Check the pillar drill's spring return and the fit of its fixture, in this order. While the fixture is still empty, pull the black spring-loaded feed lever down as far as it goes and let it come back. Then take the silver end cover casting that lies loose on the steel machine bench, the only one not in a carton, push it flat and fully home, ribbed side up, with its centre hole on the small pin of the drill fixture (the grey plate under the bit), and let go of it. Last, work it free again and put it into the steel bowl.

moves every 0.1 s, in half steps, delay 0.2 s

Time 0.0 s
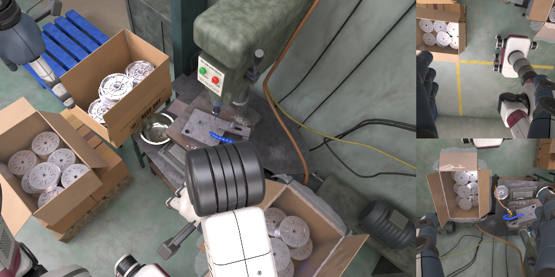C563 R505632276500600500425500566126t500425645i523574647m500574647r477574647e518606205 L424620341500600500575500434126t500576645i523426647m500426647r477426647e420601272

hold
R500504500 L500504500
R500512500e491506497 L500512500e496510499
R502522499e486516496 L500522500e494522502
R501532502e487528498 L501532502e495532504
R501542504e491534499 L503542503e496538501
R503552503e492538496 L503552503e506544500
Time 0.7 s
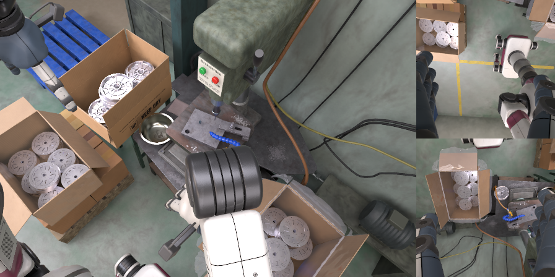C563 R505636276500600500425500566126t500425645i523574647m500574647r477574647e517609204 L424625341500600500575500434126t500576645i523426647m500426647r477426647e419605272

R503556501498500501500e497540497 L503556503498500501500e521548500
R503550501e500538500 L503550503e530548503
R503544503e503536501 L503546503e533548504
R501540504e503538501 L503542503499500503500e532548509
R501542502e505538503 L512548511497500503500e531550517
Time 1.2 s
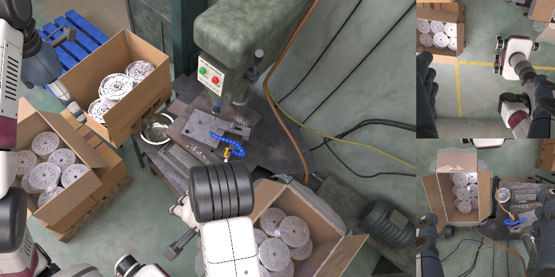C563 R506650277500600499425500566126t500425645i523574647m500574647r477574647e516620203 L425638343500600499575500434126t500576645i523426647m500426647r477426647e424617272

R503544501e509538501 L520560523495500504500e531552526
R503544503499500503500e514540504 L524566530494500506500e531552532
R503542503e520542508 L526564529494500506500e529552533
R503542501e533548512 L529568531494500506500e531554538
R501544502e547556516 L532576534492500507500e537558543
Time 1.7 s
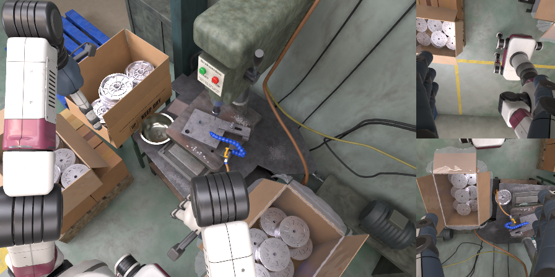C563 R507662277499600499425500566126t500425645i523574647m500574647r477574647e519630204 L429654348496600495575500434126t500576645i523426647m500426647r477426647e432631279

R501544504e553560523 L536582539490500509500e540560546
R503542503498500501500e554560525 L536582541490500509500e541560548
R500540500e553560527 L534580540490500509500e541560548
R499538498e551558528 L531578536490500507500e541560548
R499540498e551560530 L533582538490500507500e541562548
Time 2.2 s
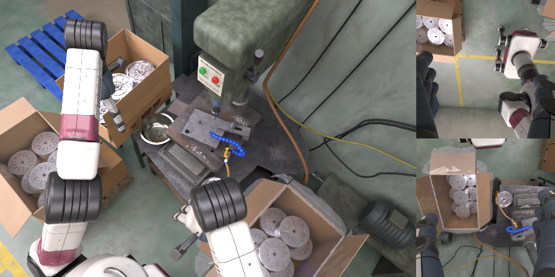C563 R507673278499600498425500566126t500425645i523574647m500574647r477574647e532645210 L438675358488598486575500434126t500576645i523426647m500426647r477426647e443647291

R499540498e551562534 L536590541488500510500e544566551
R497538499500500500500e548562537 L536590539488500510500e543566549
R497536499e544562538 L533586538490500509500e542566547
R503536503499500503500e538560540 L527574531492500509500e539562542
R510534512497500503500e529552537 L520556523494500506500e532554534
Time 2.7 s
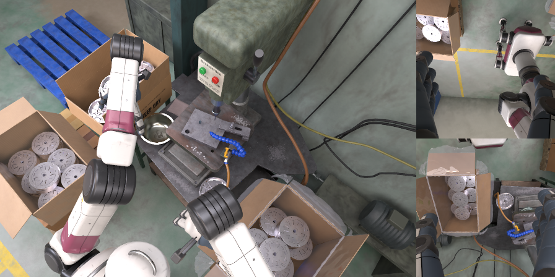C563 R507683277499600499425500566126t500425645i523574647m500574647r477574647e545662219 L447698368480595477575500434126t500576645i523426647m500426647r477426647e454664305

R510522512497500503500e516530522 L512530513
L503508503498500501500
hold
hold
L504510505
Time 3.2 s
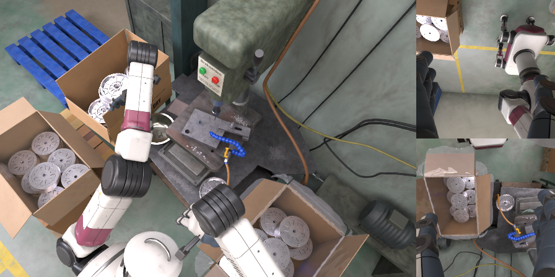C563 R507687278498600498425500566126t500425645i523574647m500574647r477574647e549668223 L449704370477594474575500434126t500576645i523426647m500426647r477426647e458671309

hold
R501502504503502501500t500508500i500492500m500492500r500492500 L500502500501506497500
R502504512507506502500t500512500i500488500m500488500r500488500 L501510504500518494500
R510510530513514506500t500511500i500489500m500489500r500489500 L506524513496532487500e501502502
R515514548518522509500t500509499i500490499m500490499r500490499 L511536520492546482500e504506505
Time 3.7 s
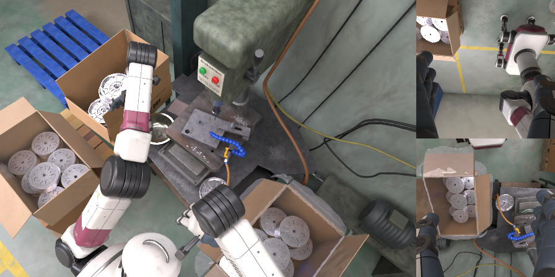C563 R508688280497600500426498567117t500431646i523566647m500566647r477566647e550668223 L450706371478594475571498430126t500576645i523426647m500426647r477426647e458670309

R518514557523526512500t500507499i500489499m500489499r500489499 L509538520493556479500e503504503
R519514561527528512500t500506500i500489500m500489500r500489500e532522500 L509536520495560478500e497500503
R520514563530530514500t500506500i500488500m500488500r500488500e537530505 L509538520495560478500e495498504
R522512569528532516500t500507500i500487500m500487500r500487500e539534511 L512540524495560478500e496500506
R520506569527530519500t500508500i500488500m500488500r500488500e535534512 L509538522498560480500e496500506
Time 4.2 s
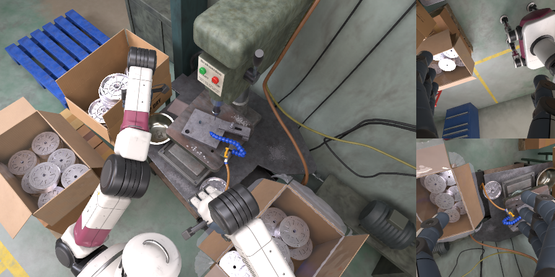C563 R512692295489597522445476580090t500442645i523550647m500550647r477550647e556673223 L452716377484596479528484405126t500576645i523426647m500426647r477426647e458671310

R519504565528528521500t500509500i500488500m500488500r500488500e536536514 L509536520498560480500e493500504
R520500563528528521500t500510499i500495500m500495500r500495500e533536511 L509536520500562479500e496500508
R521496565526528523500t500511500i500495500m500495500r500495500e527530504 L509538522500562481500e494500508
R521494565527528525500t500511500e521522500 L509538522501560483500e492500509
R521492565527526525500t500510500i500498500m500498500r500498500e520520498 L509536522501560483500e493502511
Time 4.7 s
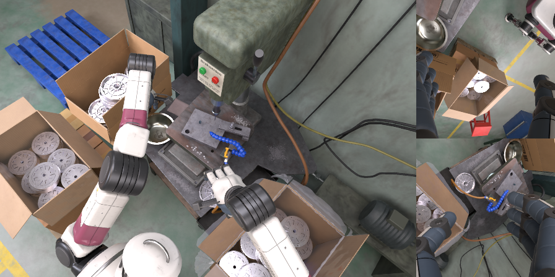C563 R518692314481586548475448582065t500454645i523536647m500536647r477536647e564682227 L455726382492598484469482406126t500576645i523426647m500426647r477426647e456671312

R522488562526524528500t500503500i500497500m500497500r500497500e519520500 L511534522503562482500e492500509
R522486562524524528500t500513498i500492499m500492499r500492499e518520503 L509536522505562484500e488498508
R522482562524524530500t500502500i500499500m500499500r500499500 L509536520505562484500e488498510
R522480562524522530500t500502500i500502500m500502500r500502500 L509534520506562486500e489500512
R523478560525520532500 L509532522506562487500e485500513
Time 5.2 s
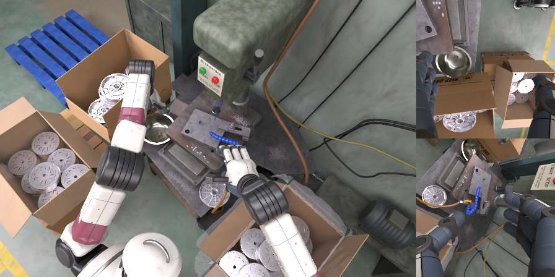C563 R523688331475567570509429570046t500466645i523530646m500530646r477530646e568687228 L457735388499599489422493438126t500576645i523426647m500426647r477426647e454671315

R525476557526518534500 L509534522506562487500e486502515
R525474557524516534500 L509534522508562487500e488502514
R526470555524514534500 L509532522510562486500e483500514
R525470553524514534500 L509530522511562488500e480500515
R525470553524512536500e504514511 L509532522512562490500e481502519
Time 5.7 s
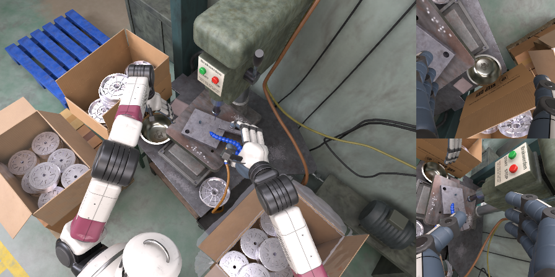C563 R529680347471542586541424551051t500465645i523534646m500534646r477534646e571692231 L460744394507600495401506491126t500576645i523426647m500426647r477426647e450671319

R525470551522510537500e502514514 L511532522512562490500e480502517
R526464548522508537500 L509532520514562491500e476500518
R527466546522508537500 L509532520514562491500e474502519
R530466543523506539500 L509530522516562491500e475504521
R530466541523504539500 L509530522517562493500
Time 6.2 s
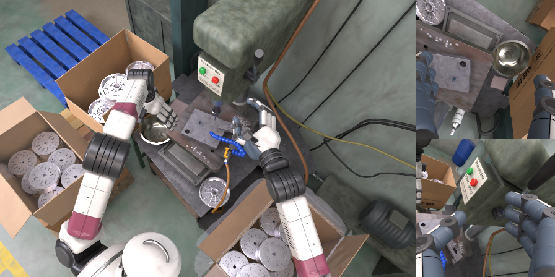C563 R536671361470514594570435532051t500465645i523534646m500534646r477534646e571697236 L463753400514599500413512547126t500576645i523426647m500426647r477426647e444672325

R531464538525502538500 L509530522517562495500
R527464533524500536500 L509528520517560495500
R527470531521500533500 L509528520519560494500
R523476526517500528500 L508524518517552495500
R516482518512500519500 L505518515513538496500e482508516
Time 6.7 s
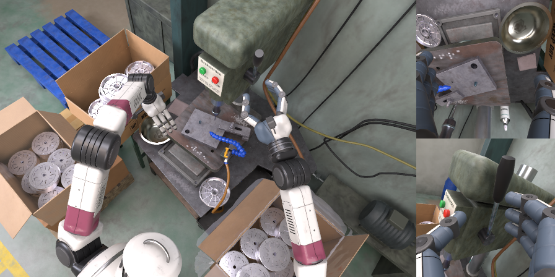C563 R543661370471485595588458520051t500465645i523534646m500534646r477534646e571705245 L465760406521598505453505588126t500576645i523426647m500426647r477426647e435674331

R509488510508500512500 L503510510508524498500e492506509
Le495502504
R503500501 L500502500
hold
hold
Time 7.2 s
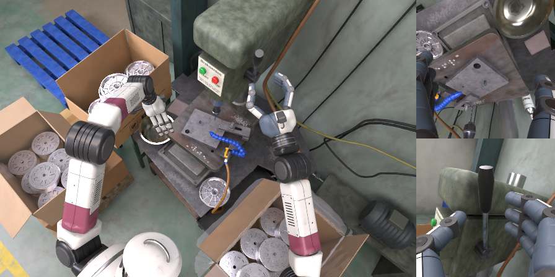C563 R546658373473476593592466518051t500465645i523534646m500534646r477534646e569708248 L466763408525597507471500596126t500576645i523426647m500426647r477426647e432675334

Li500498499r500498499
Li500491496r500491496
Li500483491r500483491
Li500481489r500481489
Li500481487r500481487
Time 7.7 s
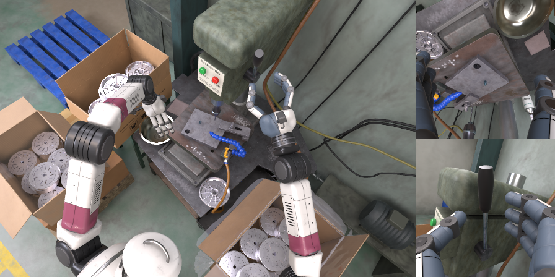C563 R546658373473476593592466518051t500465645i523534646m500534646r477534646e569709248 L466763408525597507471500596126t500576645i523418643m500426647r477418643e432675334

Li500486490r500486490
Lr500492494
Lr500496497
hold
R497494509t500505500i500495500m500495500r500495500 Lt500491500m500509500
R490486528500498500500 Lt500488500m500512500
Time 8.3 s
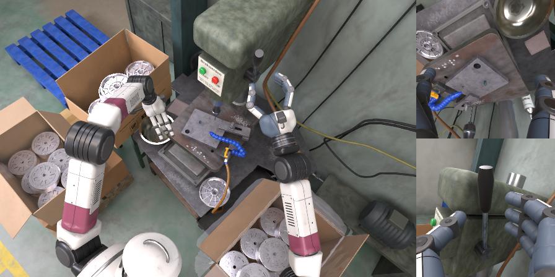C563 R546658373473476593592466518051t500465645i523534646m500534646r477534646e569709248 L466763408525597507471500596126t500576645i523397629m500426647r477397629e432675334

R482478548t500505500i500495500m500495500r500495500 Lt500489500m500511500
R479474559t500504499i500498500m500498500r500498500 Lt500491499m500511499
R480472557499500498500t500513497i500493499m500493499r500494499 Lt500492500m500511500
R482474550t500505499i500498500m500498500r500498500 Lt500493500m500511500
R488484535500500500500t500512497i500493499m500493499r500493499 Lt500494500m500512500
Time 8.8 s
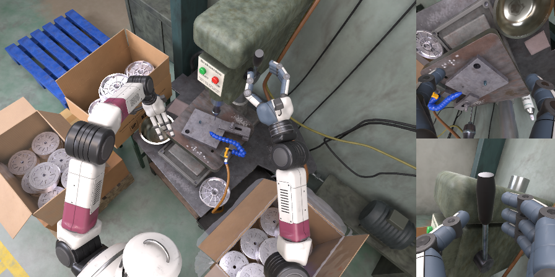C563 R542653383472476593592465519041t500470645i523529646m500529646r477529646e555708262 L466763408525597507471500596102t500562645i523397629m500442647r477397629e432675334

R495496516t500496501i500501500m500501500r500501500 Lt500493499m500512500
R501500504 Lt500493499m500512500
Rt500493502i500503501m500503501r500503501 Lt500492499m500505500
Lt500491500m500505500
R500498500 Lt500491500m500504500
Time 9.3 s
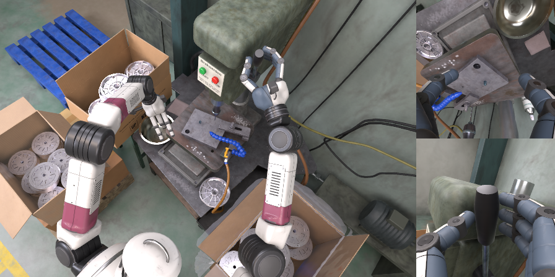C563 R540651389471477593592465520034t500474644i523526646m500526646r477526646e545705268 L466763408525597507471500596075t500552645i523397629m500459647r477397629e432675334

Lt500490500
Lt500491500
Rt500508500i500491500m500491500r500491500 Lt500491499i500501501m500518496r500502502
Rt500503499i500498499m500498499r500498499 Lt500496500i500500499m500501500r500501500
Rt500514496i500492498m500492498r500492498
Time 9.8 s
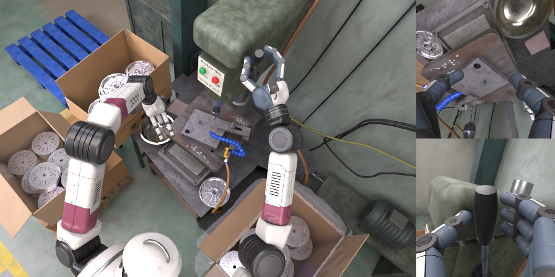C563 R540651389471477593592465519037t500472645i523527647m500527647r477527647e545705268 L466763408525597507471500596059t500540645i523397629m500464647r477397629e432675334

Rt500505500i500495500m500495500r500495500 Lr500499499
Rt500503501i500496501m500496501r500496501 Li500498498
Rt500496502i500502501m500502501r500497501 Li500498498r500497498
Rt500505498i500497499m500497499r500498499 Lm500499500r500496496
Rt500519492i500490496m500490496r500491496 Lr500498498
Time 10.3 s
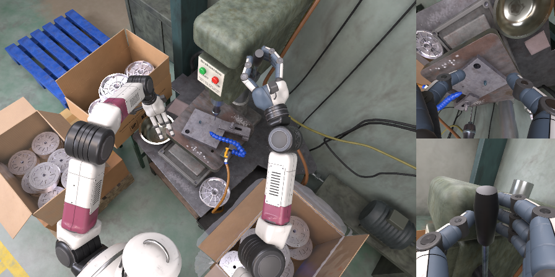C563 R540651389472476593592465519024t500478645i523521647m500520647r477519647e545705268 L466763408525597507471500596055t500537645i523401632m500465647r477400632e432675334

Rt500530485i500483494m500483494r500485494 Li500498498
Rt500531483i500482493m500483493r500484493
R499502496503500497500t500530484m500482494r500483494
R494506489506500494500 Li500498498
R487514479512500490500t500529485i500483494
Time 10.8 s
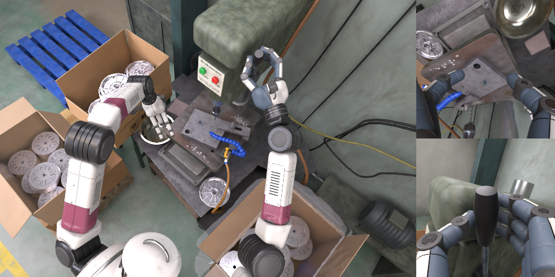C563 R540651389471476593592465519019t500481643i523518646m500518646r477517646e545706268 L466763408525597507471500596056t500538645i523403634m500464647r477397629e432675334

R480522471519498486500 Li500497497
R472532465523498480500e559564481
R468540460524498478500e552576485 Li500495496
R468548458527496473500e541588491
R468552460528496470500e525600500
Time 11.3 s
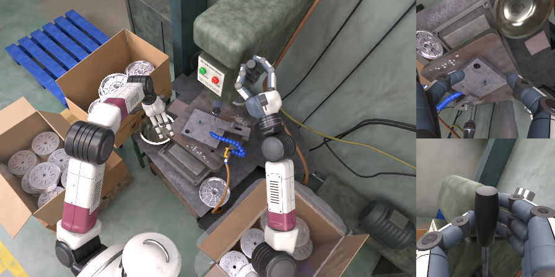C563 R534656383467467589586451513019t500482643i523518646m500518646r477517646e559718263 L466763408525597507471500596056t500538645i523405636m500464647r477397629e432675334

R471556463528496470500e509608508 Li500496496
R474560466529496472500e497608509 Li500496496
R478564469529496472500e490602507
R481566473528498470500t500528486m500483493e483594505 Li500497498
R484570476528498470500e480584502
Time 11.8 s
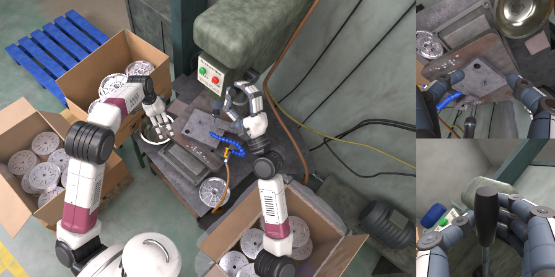C563 R525670373455456578570429500018t500482643i523518646m500518646r477517646e562744264 L466763408525597507471500596056t500538645i523401633m500464647r477397629e432675334

R489572478528498470500e479574500 Li500496496
R493572483528498470500t500527486i500485494m500484493r500485494e481564500 Li500498498
R496574487528498470500e485550499
R499574492528498470500e488536495
R503574495528498470500e492524496
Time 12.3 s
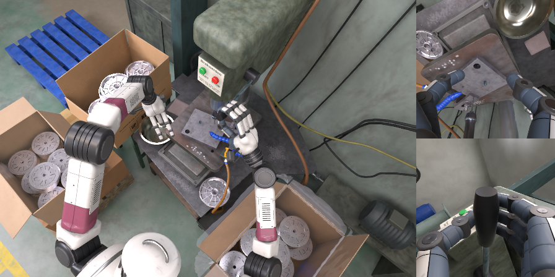C563 R521688367442452565549415481018t500482643i523517646m500517646r477516646e557762264 L466763408525597507471500596056t500538645i523398630m500464647r477397629e432675334

R506574500526498471500e497514497
R509574503526500471500e500502500
R513570506525500473500e501492502
R515564508523500474500e502482506
R516556510522500476500e501476508
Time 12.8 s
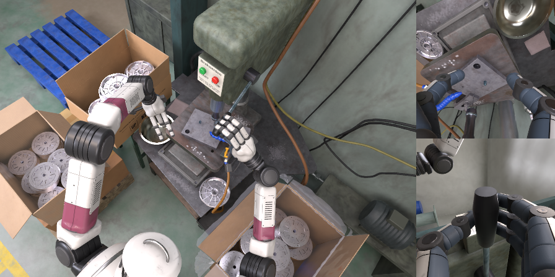C563 R520707367429454553525412459017t500482643i523517646m500517646r477516646e556765264 L466763408525597507471500596056t500538645i523398629m500464647r477397629e432675334

R516548510519500479500e497472511
R516540510515500482500e495472512
R515530508512500486500e494474513
R514524506509500489500e493480511
R512518505506500494500e494482508
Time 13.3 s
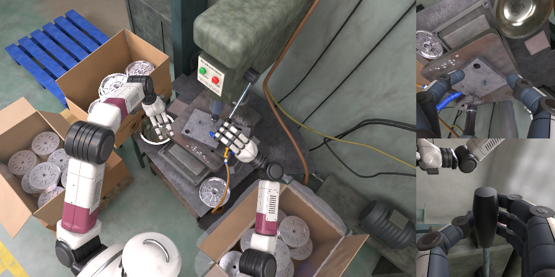C563 R523719370421459546510418444017t500482643i523516646m500516646r477516646e554758267 L466763408525597507471500596056t500538645i523398629m500464647r477397629e432675334

R511516503503502495500t500526487m500485494e497488503
R513514502501502497500e500496500
R513514500t500524489m500483494r500484494
hold
Rt500522490r500484494
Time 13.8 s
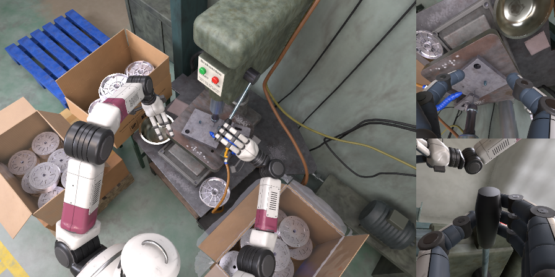C563 R523721371419461544506421440016t500484643i523518646m500518646r477517646e553755269 L466763408525597507471500596056t500538645i523398629m500464647r477397629e432675334

R510504499496500501500t500511495i500491497m500491497r500492497
R506490494490500507500t500500499i500499500m500499500r500499500e525508479
R500468487482500516500t500498500i500501500m500501500r500501500e540512466 L504508494
R494442481474500525500t500498500i500503500m500503500r500502500 L507522481
R489422478468500531500t500498500i500504500m500504500r500503500 L507542464e511492488
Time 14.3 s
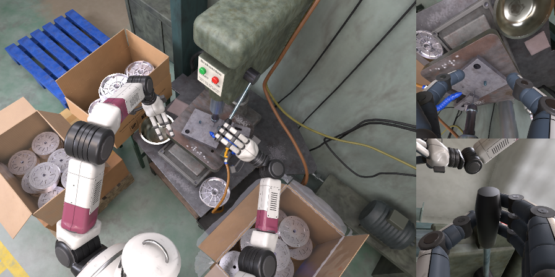C563 R523720370421460546509418444019t500482644i523518647m500519647r477518647e557757265 L466764408525597507471500596056t500538645i523398629m500464647r477397629e432675334

R489410480463500537500t500493500i500508500m500508500r500509500 L511564450e517494488
R494402487460500540500t500485500i500514499m500512500r500513500 L515580441e516498491
R499398496458500541500t500486501i500514499 L515584436
R504398507460500540500t500491501i500509499m500506500 L515584436
R510398512460500540500i500502500 L515582434e492510515
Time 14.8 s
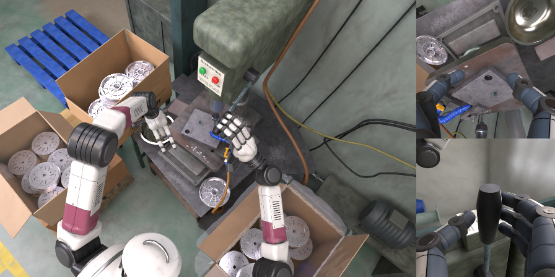C563 R521697367434455560536411472039t500472644i523530647m500529647r477529647e567751258 L469779396525597507471500596056t500538645i523398629m500464647r477397629e436675332

R519402519460500540500i500498500 L517582436500504500500e484520528
R526406529458502539500t500499500 L525578440501508497500e484526535
R531414538458502539500i500498500 L532574443501512496500e489532537
R536420541462502537500 L539566444498516492500e490540541
R539432544463502535500 L546564447497520490500e494546542
